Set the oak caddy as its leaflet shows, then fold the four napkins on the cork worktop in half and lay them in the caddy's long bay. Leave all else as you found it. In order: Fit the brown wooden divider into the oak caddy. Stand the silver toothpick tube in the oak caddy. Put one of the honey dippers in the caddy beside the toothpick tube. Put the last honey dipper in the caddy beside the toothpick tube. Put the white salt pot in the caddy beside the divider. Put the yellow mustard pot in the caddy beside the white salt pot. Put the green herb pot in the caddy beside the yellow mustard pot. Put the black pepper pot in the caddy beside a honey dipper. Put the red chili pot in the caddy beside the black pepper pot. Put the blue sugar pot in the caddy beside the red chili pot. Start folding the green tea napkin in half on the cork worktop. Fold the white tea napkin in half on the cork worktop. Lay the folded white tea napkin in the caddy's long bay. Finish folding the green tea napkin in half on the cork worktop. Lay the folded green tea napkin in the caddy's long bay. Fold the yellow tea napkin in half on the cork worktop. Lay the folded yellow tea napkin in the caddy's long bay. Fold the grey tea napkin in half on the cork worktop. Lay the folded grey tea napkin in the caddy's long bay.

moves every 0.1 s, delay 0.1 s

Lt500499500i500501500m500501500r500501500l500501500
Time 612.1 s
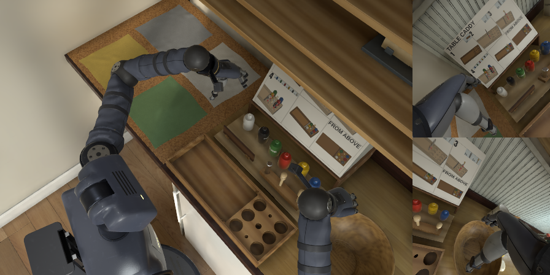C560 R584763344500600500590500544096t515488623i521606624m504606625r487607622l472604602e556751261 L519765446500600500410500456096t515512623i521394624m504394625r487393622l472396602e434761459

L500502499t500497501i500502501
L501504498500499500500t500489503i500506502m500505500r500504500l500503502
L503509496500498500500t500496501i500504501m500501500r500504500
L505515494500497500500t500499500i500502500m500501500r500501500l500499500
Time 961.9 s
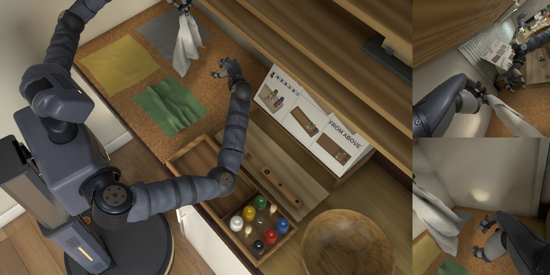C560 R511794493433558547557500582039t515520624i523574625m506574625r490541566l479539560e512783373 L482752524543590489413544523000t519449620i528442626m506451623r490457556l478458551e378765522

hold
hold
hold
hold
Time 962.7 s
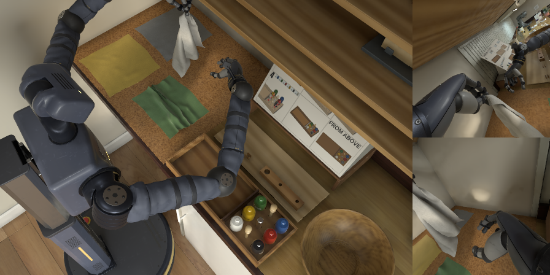C560 R511794493433558547557500582039t515520624i523574625m506574625r490541566l479539560e512783373 L482752524543590489413544523000t519449620i528442626m506451623r490457556l478458551e378765522

hold
hold
hold
hold
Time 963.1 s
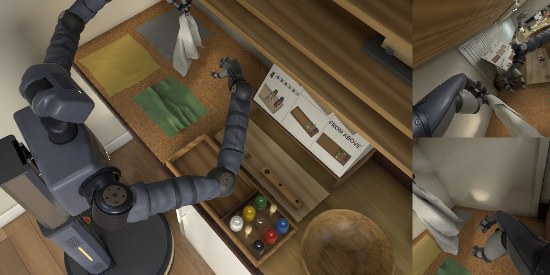C560 R511794493433558547557500582039t515520624i523574625m506574625r490541566l479539560e512783373 L482752524543590489413544523000t519449620i528442626m506451623r490457556l478458551e378765522

hold
hold
hold
hold
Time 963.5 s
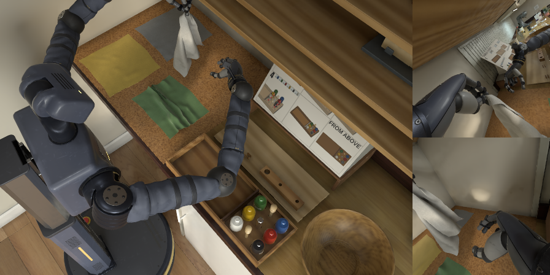C560 R511794493433558547557500582039t515520624i523574625m506574625r490541566l479539560e512783373 L482752524543590489413544523000t519449620i528442626m506451623r490457556l478458551e378765522

hold
hold
hold
hold
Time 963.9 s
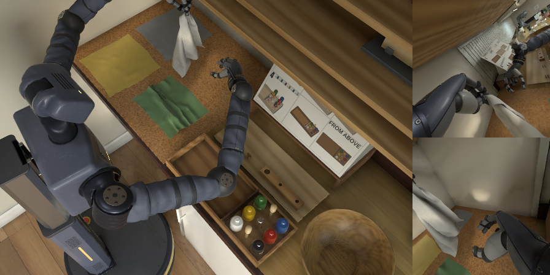C560 R511794493433558547557500582039t515520624i523574625m506574625r490541566l479539560e512783373 L482752524543590489413544523000t519449620i528442626m506451623r490457556l478458551e378765522

hold
hold
hold
hold
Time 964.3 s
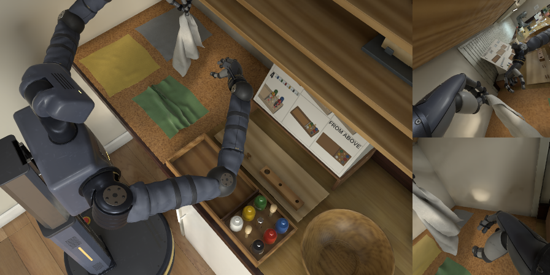C560 R511794493433558547557500582039t515520624i523574625m506574625r490541566l479539560e512783373 L482752524543590489413544523000t519449620i528442626m506451623r490457556l478458551e378765522

hold
hold
hold
hold
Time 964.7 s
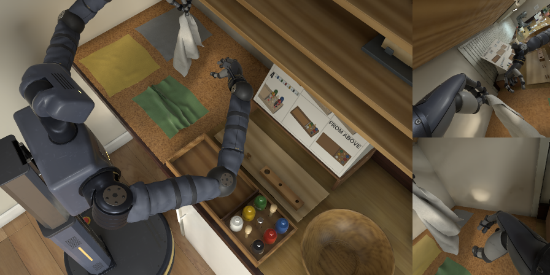C560 R511794493433558547557500582039t515520624i523574625m506574625r490541566l479539560e512783373 L482752524543590489413544523000t519449620i528442626m506451623r490457556l478458551e378765522

hold
hold
hold
hold
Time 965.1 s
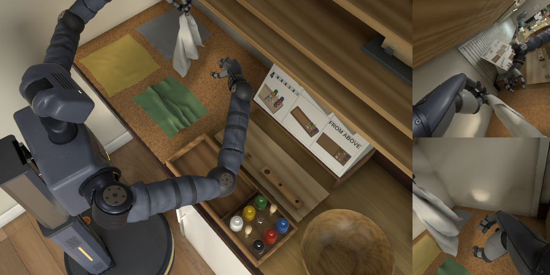C560 R511794493433558547557500582039t515520624i523574625m506574625r490541566l479539560e512783373 L482752524543590489413544523000t519449620i528442626m506451623r490457556l478458551e378765522

hold
hold
hold
hold
hold
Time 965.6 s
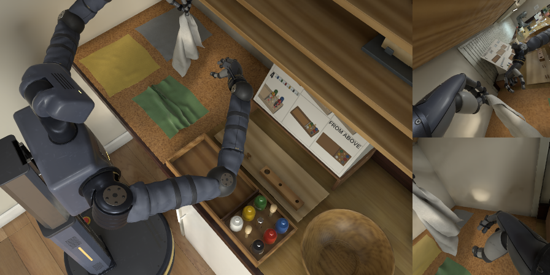C560 R511794493433558547557500582039t515520624i523574625m506574625r490541566l479539560e512783373 L482752524543590489413544523000t519449620i528442626m506451623r490457556l478458551e378765522

hold
hold
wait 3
R500500500501500501500 L500500500500501500500
R499500501 L500500500500503500500
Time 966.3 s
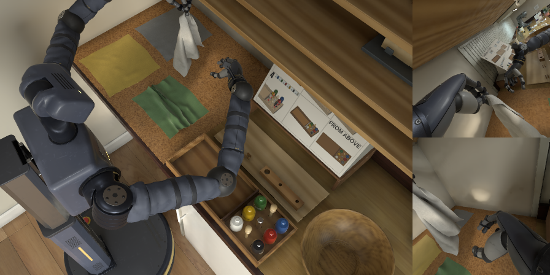C560 R511794493433557547557500582039t515520624i523574625m506574625r490541566l479539560e512783373 L482752524542590489413544524000t519449620i528442626m506451623r490457556l478458551e379765522

R499499503 L500500500500505500500
R499498505501501501500t500501500i500499500 L500500500500507500500
R499498506501502502500t501506499i500497499m500497499r500500499l500500499 L500500500500509500500
R498499506502502502500t500503500i500497500m500497500r500499500l500499500 L500499501500510500500
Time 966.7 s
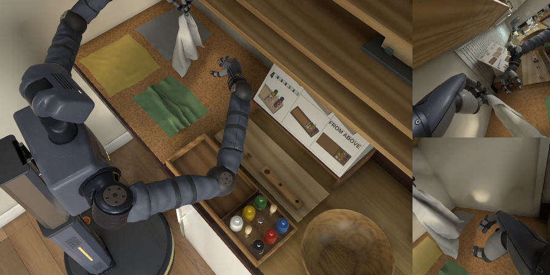C560 R511794494432555549558500581036t515522624i523572625m506573625r490541566l479539560e512783374 L482752524541590485416544532000t519449620i528442626m506451623r490457556l478458551e382765522

R498498506502501502500t501505499m500497499r500500499l500500499 L501499501500510500500
R498499506502501502500t500500501i500499500m500498500r500500501l500499500 L501500500500510500500
R498498507501501502500t500504500i500498500m500498500r500500499l500500499 L500500500500510500500
R498499507501502502500t500500501r500500501l500500501 L500499501500510500500
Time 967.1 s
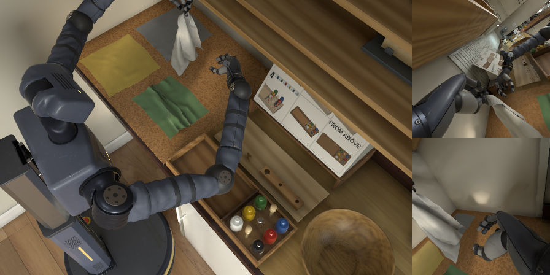C560 R510793497432552551560500580030t515525624i523570625m506570625r490540566l479539559e510784376 L482752524538590479422544544000t519449620i528442626m506451623r490457556l478458551e388764521

R498498507502502502500t500504499i500497500m500498500r500500499l500501500 L500499501500511500500
R498499506502501502500t499500500i500498500r500500501 L501500500500511501500
R499498506502501502500t500504499r500500499 L501500500500510501500
R499499506502502502500t500500501i500499500m500498500r500500501 L501500500500510500500
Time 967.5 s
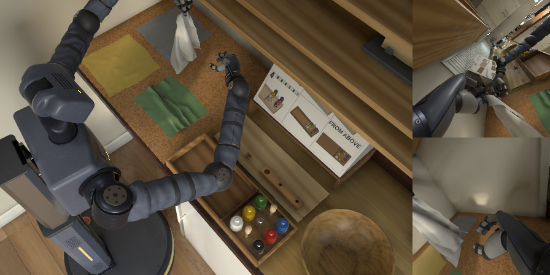C560 R509792500431549554561500579025t515528624i523567625m506568625r490540566l478540559e509784378 L482752524534590473430544556000t519449620i528442626m506451623r490457556l478458551e395762520

R498499506501502502500t500503500i500498500r500500499 L500500500500511500500
R497499507501501502500t500499500r500500501l500499500 L500500500500511500500
R498498506502501502500t500504499i500498500m500499500r500500499 L501500500500509500500
R499499505502501502500t500499500i500499500r500500501 L501500500500507500500
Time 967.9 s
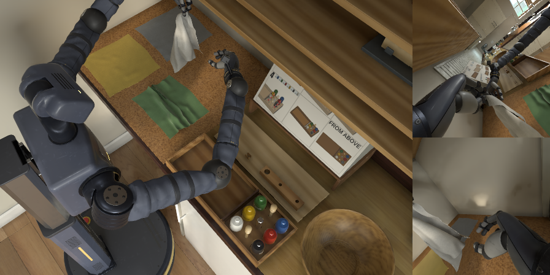C560 R508792503431545556563500578022t515529624i523565625m506566625r490540566l478539559e508785380 L482752524530590468439544566000t519449620i528443626m506451623r490457556l478458551e402759518

R499499503501501501500 L500500500500506501500
R499499502
R500499501500501500500i500501500 L500499499501502500500
R500500500
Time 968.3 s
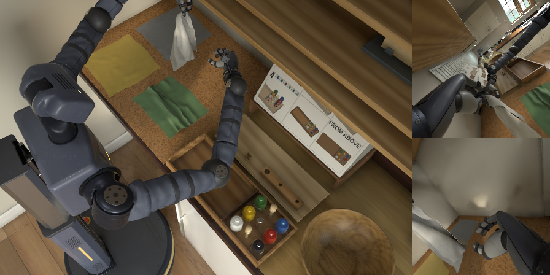C560 R508791505431544558564500577022t515529624i523565625m506566625r490540567l478539559e508785381 L482752524528590466443544570000t519448620i528443626m506451623r490457556l478458551e405757517

L500500500500500500500
L500500500
hold
hold
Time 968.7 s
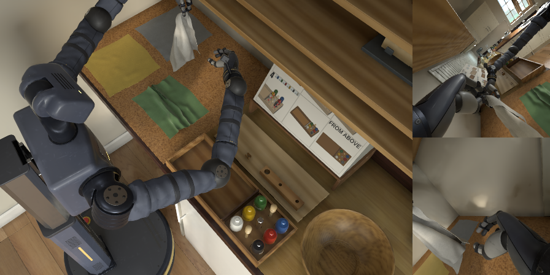C560 R508791505431544558564500577022t515528624i523566625m506566625r490540567l478539559e508785381 L482752524528590466443544570000t519449620i528443626m506451623r490457556l478458551e405757517

hold
hold
hold
hold
hold
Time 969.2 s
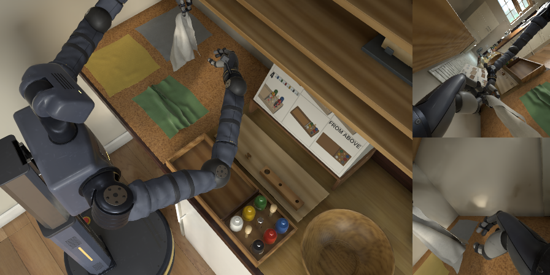C560 R508791505431544558564500577022t515528624i523566625m506566625r490540567l478539559e508785381 L482752524528590466443544570000t519449620i528443626m506451623r490457556l478458551e405757517

hold
R498500501
R496500503m500501500
R493501507t500504499i500498500m500499500r500500499
R491502510t500501500i500499500
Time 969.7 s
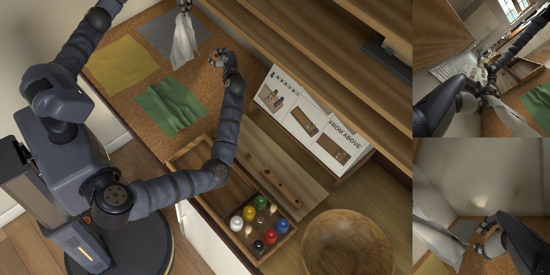C560 R507792505431544558564500577023t515528624i523566625m506566625r490540567l478539559e507785382 L482752524528590466443544570000t519449620i528443626m506451623r490457556l478458551e405757517

R489502512t500504500i500498500
R488502513t501508498i500496499m500496499r500500497l501501498
R487502514t500501500i500499500m500499500r500501500l501500500
R488503514t500497501m500501501r500500501
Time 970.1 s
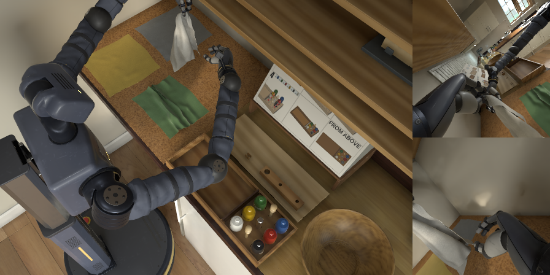C560 R502793511431544558564500577013t516535623i523562625m506563624r490540564l479539558e505785387 L482752524528590466443544570000t519449620i528443626m506451623r490457556l478458551e405757517

R488503513m500501501
R489503512l500500501
R490503510
R491504508
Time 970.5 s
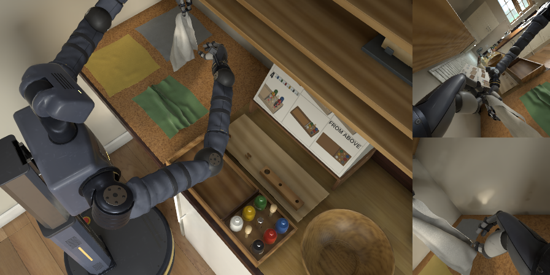C560 R498794516431544558564500577018t515530625i523563625m506564625r490540566l479539559e502785391 L482752524528590466443544570000t519449620i528443626m506451623r490457556l478458551e405757517

R493504506
R493504505
R493504505
R494504505e497498505
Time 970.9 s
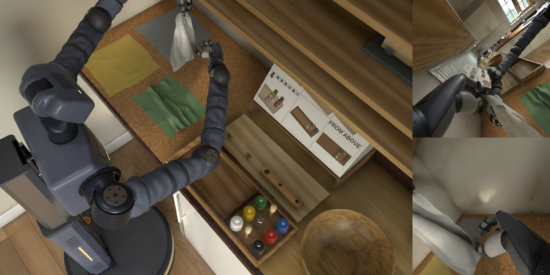C560 R494796519431544558564500577018t515530625i523563625m506564625r490540566l479539560e500785394 L482752524528590466443544570000t519449620i528443626m506451623r490457556l478458551e405757517

R494504505e498496504
R495503504e500495503
R496502503e500496502
R498500502e500496502
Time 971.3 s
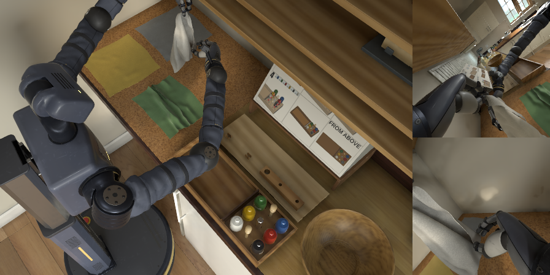C560 R492798521431544558564500577018t515530625i523563625m506564625r490540566l479539560e499784395 L482752524528590466443544570000t519449620i528443626m506451623r490457556l478458551e405757517

Re500498501
hold
hold
hold
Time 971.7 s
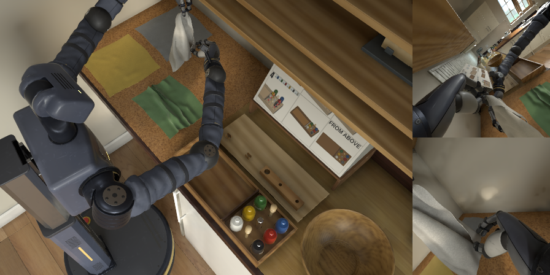C560 R491798522431544558564500577018t515530625i523563625m506564625r490540566l479539560e499783395 L482752524528590466443544570000t519449620i528443626m506451623r490457556l478458551e405757517

hold
hold
hold
hold
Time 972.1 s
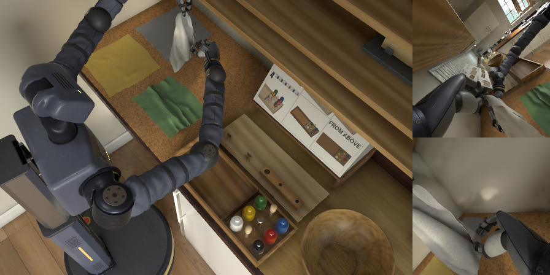C560 R491798522431544558564500577018t515530625i523563625m506564625r490540566l479539560e499783395 L482752524528590466443544570000t519449620i528443626m506451623r490457556l478458551e405757517

hold
R501500499e502497499
R502499497t500498500i500502500m500501500e504495498
R504497496e504497496
R505495494t500498500i500502500m500502500e505498495
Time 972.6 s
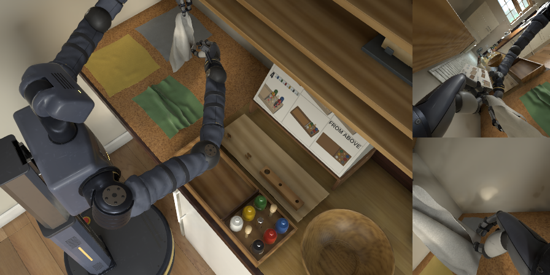C560 R492797521431544558564500577021t515529625i523565625m506565625r490540566l479539560e500781394 L482752524528590466443544570000t519449620i528443626m506451623r490457556l478458551e405757517

R506495493e506498494
R507495492t500498500i500502500m500502500
R506496493
R506495494
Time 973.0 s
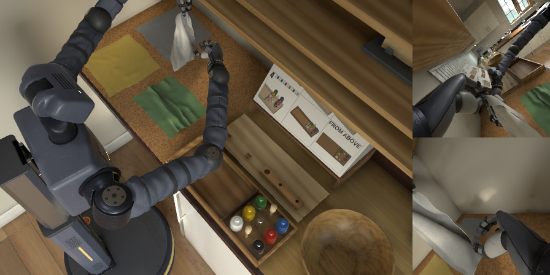C560 R495795518431544558564500577025t515527625i523567625m506567625r490540566l479539560e503781392 L482752524528590466443544570000t519449620i528443626m506451623r490457556l478458551e405757517

R505496495
R502498497
R500499498
hold
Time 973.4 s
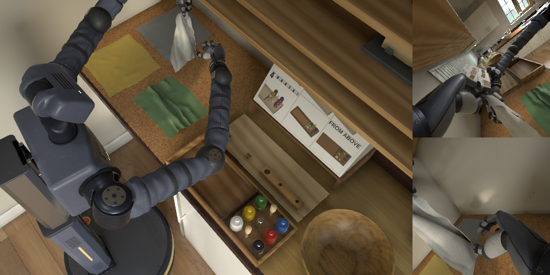C560 R496794516431544558564500577026t515527625i523567625m506567625r490540566l479539560e504780390 L482752524528590466443544570000t519449620i528443626m506451623r490457556l478458551e405757517

hold
R500500500
hold
hold
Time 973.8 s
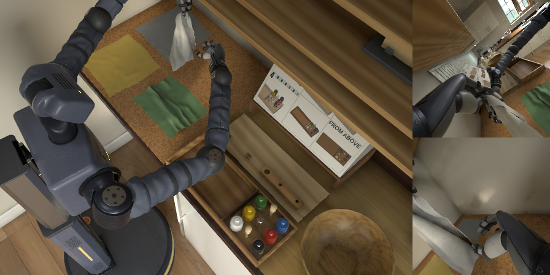C560 R496794516431544558564500577026t515527625i523567625m506567625r490540566l479539560e504780390 L482752524528590466443544570000t519449620i528443626m506451623r490457556l478458551e405757517

hold
hold
hold
hold
hold
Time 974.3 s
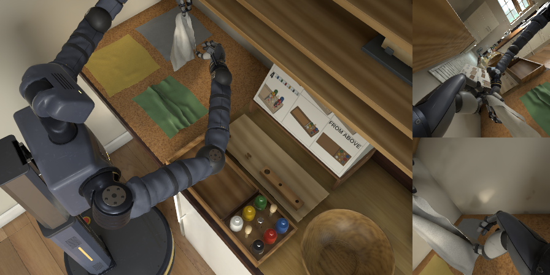C560 R496794516431544558564500577026t515527625i523567625m506567625r490540566l479539560e504780390 L482752524528590466443544570000t519449620i528443626m506451623r490457556l478458551e405757517

hold
hold
hold
hold
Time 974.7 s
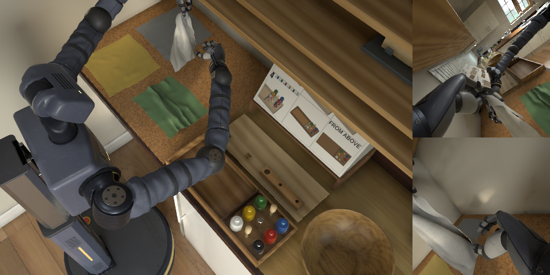C560 R496794516431544558564500577026t515527625i523567625m506567625r490540566l479539560e504780390 L482752524528590466443544570000t519449620i528443626m506451623r490457556l478458551e405757517

hold
hold
hold
hold
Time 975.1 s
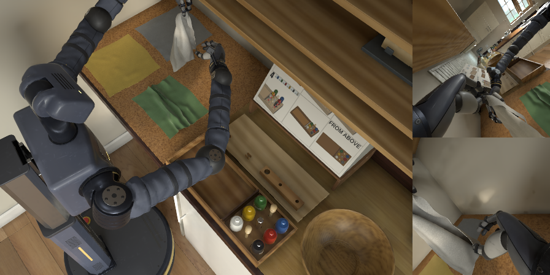C560 R496794516431544558564500577026t515527625i523567625m506567625r490540566l479539560e504780390 L482752524528590466443544570000t519449620i528443626m506451623r490457556l478458551e405757517

hold
hold
hold
hold
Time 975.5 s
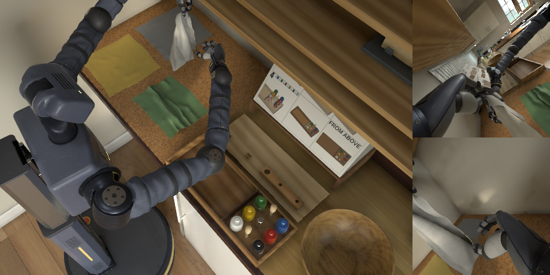C560 R496794516431544558564500577026t515526625i523567625m506567625r490540566l479539560e504780390 L482752524528590466443544570000t519449620i528443626m506451623r490457556l478458551e405757517

hold
hold
hold
hold
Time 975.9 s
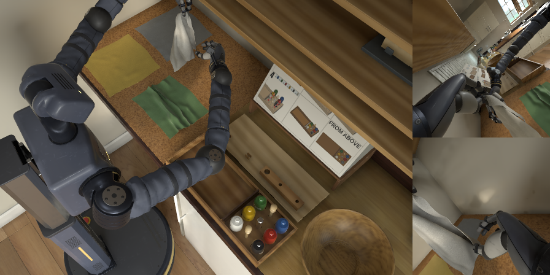C560 R496794516431544558564500577026t515527625i523567625m506567625r490540566l479539560e504780390 L482752524528590466443544570000t519449620i528443626m506451623r490457556l478458551e405757517

hold
R501501500
R501502499501500501500
R501505499501500502500
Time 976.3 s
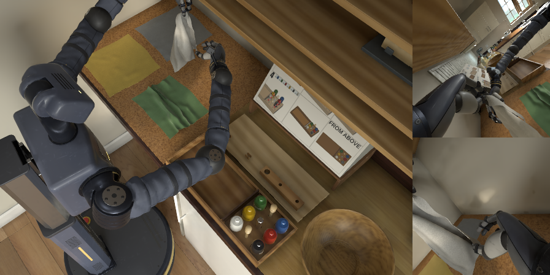C560 R497795516431544558564500577026t515526625i523567625m506567625r490540566l479539560e504781390 L482752524528590466443544570000t519449620i528443626m506451623r490457556l478458551e405757517

R502507498502500502500
R503509498502500502500
R503510497502500502500
R503510497502500503500
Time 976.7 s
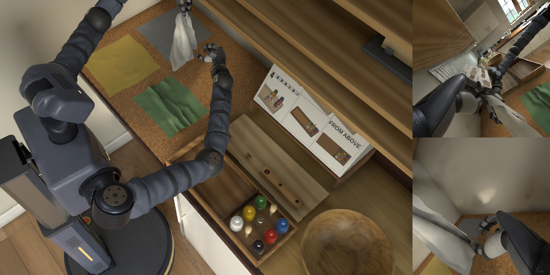C560 R498798516430540559564500577026t515526625i523567625m506567625r490540566l479539560e503785389 L482752524528590466443544570000t519449620i528443626m506451623r490457556l478458551e405757517

R503510497502500503500
R503509498502500503500
R502507499502500502500
R501505499
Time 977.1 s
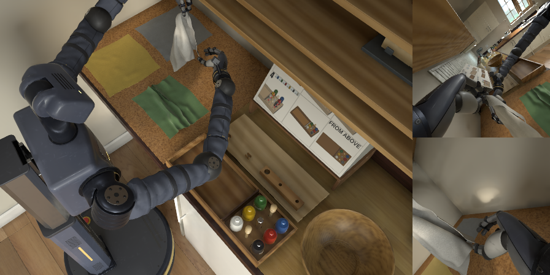C560 R499802515428536560564500577026t515526625i523567625m506567625r490540566l479539560e502789389 L482752524528590466443544570000t519449620i528443626m506451623r490457556l478458551e405757517

R500504499501500501500
hold
hold
hold
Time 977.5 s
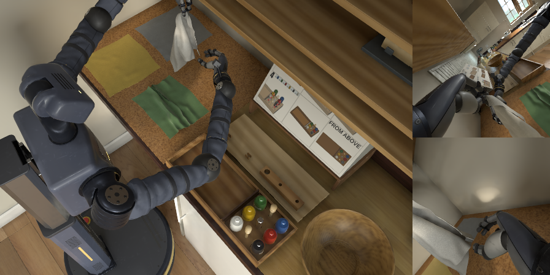C560 R499803514428534560564500577026t515526625i523567625m506567625r490540566l479539560e501792389 L482752524528590466443544570000t519449620i528443626m506451623r490457556l478458551e405757517

R500499500
hold
R500499500
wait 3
R499499500
R498499501
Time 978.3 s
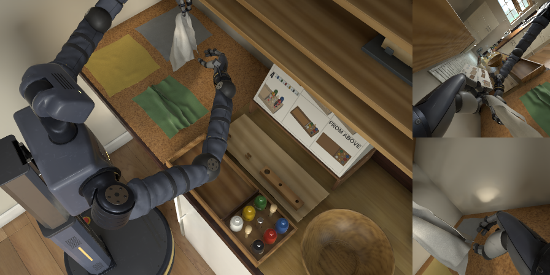C560 R499803515428534560564500577026t515526625i523567625m506567625r490540566l479539560e501791389 L482752524528590466443544570000t519449620i528443626m506451623r490457556l478458551e405757517

R496499502500500499500
R494499504499500499500
R493498505499500499500
R493498506
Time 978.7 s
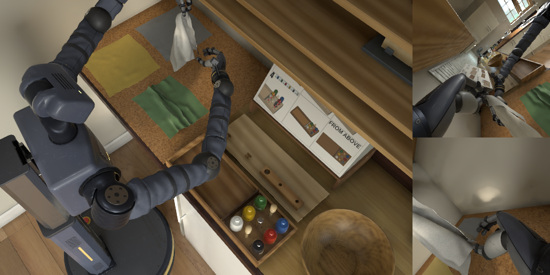C560 R497802516428536560564500577026t515526625i523567625m506567625r490540566l479539560e500790390 L482752524528590466443544570000t519449620i528443626m506451623r490457556l478458551e405757517

R493498506499500499500
R494498506
R494497506
R495497506499500499500
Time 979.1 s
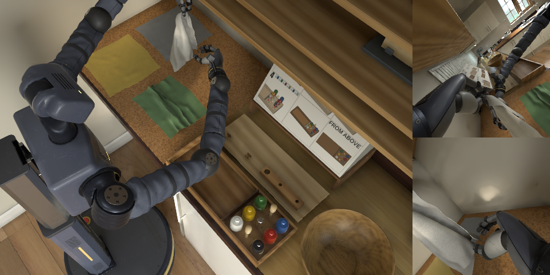C560 R494801519429537560564500577026t515526625i523567625m506567625r490540566l479539560e499788393 L482752524528590466443544570000t519449620i528443626m506451623r490457556l478458551e405757517

R496496505
R496495504499500499500e501490504
R497494504e502488503
R498494503500500499500e502489503
